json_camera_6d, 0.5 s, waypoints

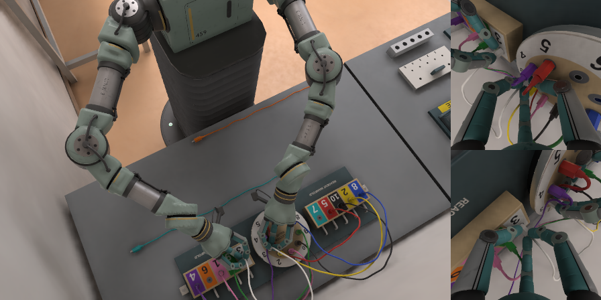R 46 306 927, 66 59 46, 55 3 -83, 10, tips 0 -15 147, 8 8 145, -9 9 145. L 134 271 941, -18 92 35, 16 -32 93, 10, tips 0 14 146, 8 -10 144, -9 -9 145. Base. Camera 1868, 0 -35 -94
{"right": {"position": [0.046, 0.306, 0.927], "rotation": [0.507, -0.805, 0.308, 0.553, 0.031, -0.832], "gripper": 0.010, "thumb": [0.000, -0.015, 0.147], "index": [0.008, 0.008, 0.145], "middle": [-0.009, 0.009, 0.145]}, "left": {"position": [0.134, 0.271, 0.941], "rotation": [-0.972, -0.219, 0.086, 0.155, -0.325, 0.933], "gripper": 0.010, "thumb": [0.000, 0.014, 0.146], "index": [0.008, -0.010, 0.144], "middle": [-0.009, -0.009, 0.145]}, "base": [0.000, 0.000, 0.000]}

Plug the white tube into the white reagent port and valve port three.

{"right": {"position": [0.050, 0.308, 0.920], "rotation": [0.506, -0.806, 0.306, 0.570, 0.047, -0.820], "gripper": 0.000, "thumb": [0.000, -0.015, 0.146], "index": [-0.003, -0.002, 0.137], "middle": [0.004, 0.000, 0.137]}, "left": {"position": [0.133, 0.274, 0.932], "rotation": [-0.971, -0.222, 0.089, 0.163, -0.342, 0.925], "gripper": 0.000, "thumb": [0.000, 0.015, 0.146], "index": [-0.004, 0.001, 0.136], "middle": [0.004, 0.002, 0.136]}, "base": [0.000, 0.000, 0.000]}
